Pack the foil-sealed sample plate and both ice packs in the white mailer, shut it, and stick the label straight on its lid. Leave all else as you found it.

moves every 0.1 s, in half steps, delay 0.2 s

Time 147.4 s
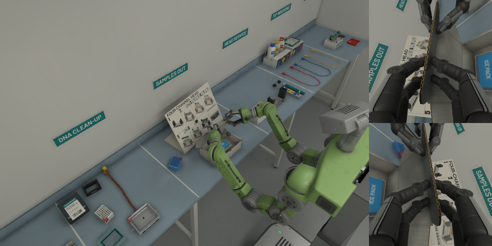C545 R550796552403525501478411540000t519494646i518507647m482507646r482493646e651825501 L531796534506525597538589475000t519506646i518492646m482493646r482506645e574826430

R504526499535496513500 L501524496514504534500
R503528500537498511500 L500524497514504534500
R501528501535498510500 L499526499513502535500
R501528501535500510500 L499526499513500535500i500518491r500484492
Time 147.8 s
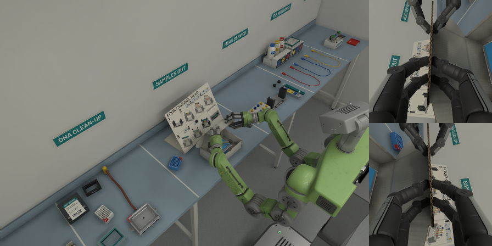C545 R551799551401513502487402514000t519493646i518507646m482507646r482493646e654830497 L532799533505514599513598486000t519506646i518493646m482493646r482506646e578831426

R500528503535502510500 L497524500514498534500
R499528504534504511500t500512494r500516492 L497524503514496534500
R499526504530504510500 L497522503511496531500
R499514504508502500500 L496512501501498510500
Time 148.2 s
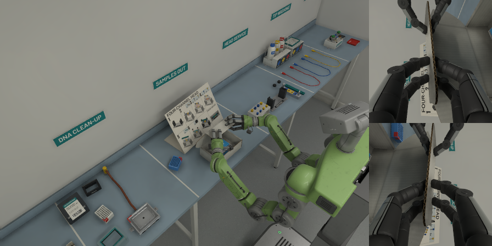C545 R551802551400504505496401487000t519493646i518507646m482507646r482494646e657834493 L532803533502504600487599497000t519507646i518493646m482492646r482506646e581835423

R499502504484500490500 L496500501490502485500
R497494506470498487500 L494490503484502470500t500486493
R497490506465498485500 L494486503483502463500
R497486506463500483500 L494484503483502463500
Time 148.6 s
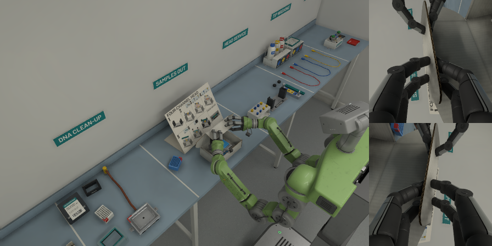C545 R550802551400503505496401485000t518493646i518506646m482507646r482494646e656833494 L531803533502504600485599497000t519507647i518494646m482493646r482506646e580834424

R496486507462502485500 L493484504483500463500
R496484507462502485500 L492482506483498463500
R494484509463504483500t500510495i500486493m500486493r500512493 L493480507481496465500t500490495i500513494m500514494r500487494
R494482509465506485500t500503499i500495498m500495498r500504498 L493480507483494466500t500496498i500504498m500505498r500496498
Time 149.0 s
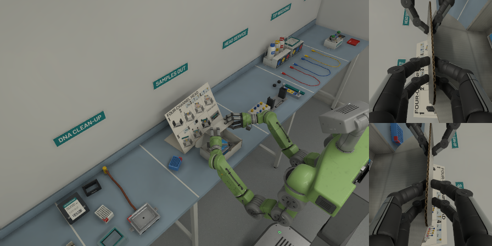C545 R549799553401514503486402512000t518493646i518506646m482507646r482494646e652828499 L530799534505515599511598485000t519507646i518494646m482493646r482506646e575829428

R494482509466506486500t500499500i500501500m500501500r500499500 L493480507484494468500t500501500i500499500m500499500r500501500
R496486507474504489500t500498500i500501500m500501500r500499500 L494484506489496475500t500501500i500499500r500501500
R499490504484504493500t500498500i500501500m500501500r500498500 L497490503493496484500t500502500i500499500m500499500r500502500
Rt500497500i500501499m500502499r500498500 L500494500496498493500t500502500i500498500m500498500r500502500
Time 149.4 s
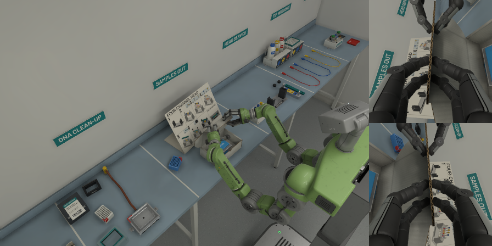C545 R548796555403525501477410537001t518492647i518508647m482509646r482492646e648822504 L528796536506526596535590474001t519508647i518491646m482491646r482508646e571823433

R507494499r500498500 L501494493i500499499m500498499
R530486498t500493500i500508500m500508500r500492500 L498486470t500507500i500493500m500493500r500507500
R554476500t500488500i500513500m500513501r500487500 L495476445t500513500i500487500m500487500r500513500
R569468501t500490500m500510501 L495468431t500511500m500489501
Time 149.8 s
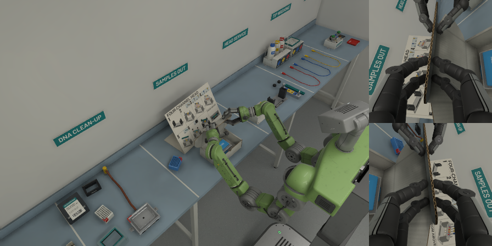C545 R548795555404528501475412541006t518488647i518510646m482511645r482490646e649822505 L528795536507528596540587472005t519511647i518490646m482489646r482510646e570822432

R569470501i500507500 L495470431
R544480501m500502500 L496482456
L498492484m500499500
R501500501m500501500
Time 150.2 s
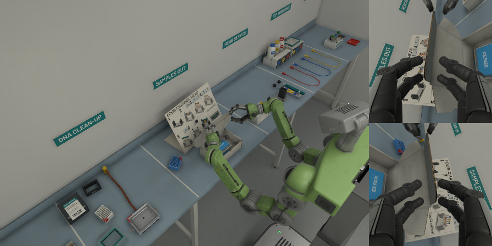C545 R562789556404527501476412541028t518478647i518522646m482522647r482478646e654822505 L526789522506528596539588472029t519523647i518478646m482478647r482522646e569822427

Re496504510
L501500499
hold
hold
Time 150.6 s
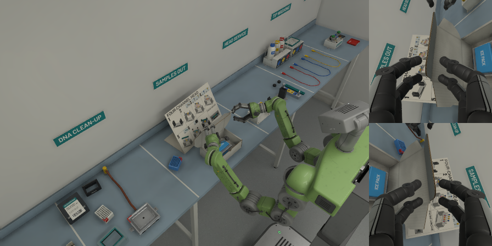C545 R562789556404527501475412541029t518477647i518522646m482523647r482477646e653822505 L526789522507528596539587472029t519523647i518477646m482477647r482523647e569822427

hold
R501498499
L500498500
hold
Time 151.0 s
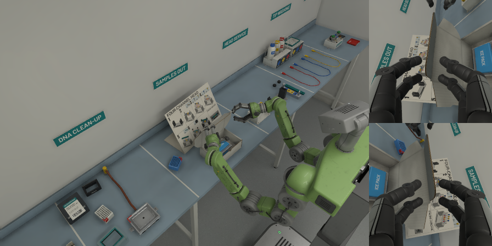C545 R563789556404527501475412541029t518477647i518522646m482523647r482477646e653822505 L526789522507528596539588472029t519523647i518477646m482477647r482523647e569822427

hold
hold
R517498514489500489500t500502500i500498500m500498500r500502500 L486498483487500490500t500498499i500501500m500502499r500498499
R531498531479500476500t500506498i500493498m500492498r500508498 L467498470476498479500t500494499i500507499m500508498r500492498e455466512
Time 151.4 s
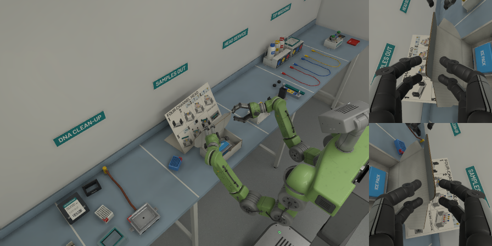C545 R563789556404527501475412541029t518477647i518522646m482523647r482477646e653822505 L526788522507528596539588472029t519523647i518477646m482477647r482523647e569822427

R537498539474500472500t500502500i500498500m500498500r500502500 L460498466473498476500t500499500i500501500m500502500r500499500
R534502539474502472500t500499501i500501501r500499501e489454554 L459502468470498476500t500495499i500506499m500507499r500494499
R531504539474502472500t500498501m500503501r500497501 L459506473470500476500t500502501i500498501m500497501r500503501
R524508538474502472500 L460508480470500476500
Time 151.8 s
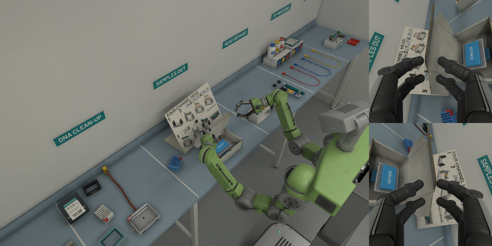C545 R570789563411544495461427556023t518480646i518519646m482519646r482481646e652813515 L518789515512544589553573457022t519519646i518481646m482482646r482518646e560813429

R514514540474502472500 L460514489470498476500
R504520541474502472500 L458520497470498476500t500501500
R493528544474502472500 L458526509470498476500
R486534545474502472500 L458532517470498476500
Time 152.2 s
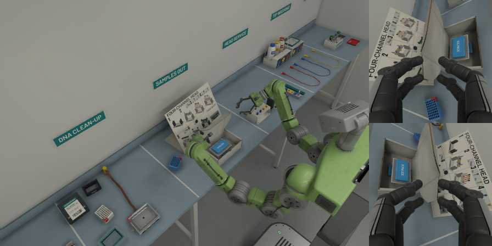C545 R573793572421560485448449569026t518479647i518521647m482521647r482479647e649801525 L509793513521560577565551443025t519521647i518479647m482479646r482521646e550800433

R480536545474502472500 L458538523472498478500
R476538541476502473500 L459540527472498478500
R470540527480502477500 L473540530476498482500
R468542510486502483500t500503500i500497500m500497500r500503500 L493540533482498487500t500497500i500503500m500503500r500498500
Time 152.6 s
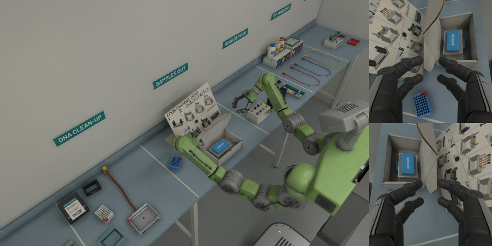C545 R569802582435571472441476577026t518479647i518521647m482521647r482479647e642786535 L500802517533571563572524435026t519521647i518479647m482479646r482521646e541786441

R463542486493502490500t500505500i500495500m500495500r500505500 L516542535489498494500t500495500i500505500m500505500r500496500
R462538471t500505500i500495500r500505500 L531538537t500495500i500505500r500496500
R469530472t500505500i500495500m500495500r500505500 L531530528t500495500i500505500m500505500r500496500
R479520479t500505500i500495500m500495500r500505500 L523518520t500495500i500505500m500505500r500496500
